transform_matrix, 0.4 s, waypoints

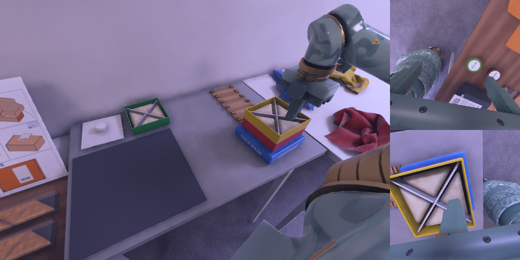R 293 -493 136, 0 0 -100, -99 16 0, 0. L 285 429 155, -1 -1 -100, 100 0 -1, 110. Base. Head -40 46. Camera 182 -52 453, 54 -45 -71, -64 -77 0
right matrix: -0.160 -0.987 -0.004 0.293 -0.987 0.160 -0.003 -0.493 0.004 0.003 -1.000 0.136; gripper: 0.000
left matrix: 0.003 1.000 -0.009 0.285 1.000 -0.003 -0.005 0.429 -0.005 -0.009 -1.000 0.155; gripper: 0.110
base: 0.000 0.000 0.000
head: -0.696 0.795

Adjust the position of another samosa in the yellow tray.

right matrix: -0.160 -0.987 -0.002 0.294 -0.987 0.160 -0.003 -0.492 0.004 0.001 -1.000 0.113
left matrix: 0.004 1.000 -0.009 0.285 1.000 -0.004 -0.005 0.429 -0.005 -0.009 -1.000 0.155
head: -0.693 0.795
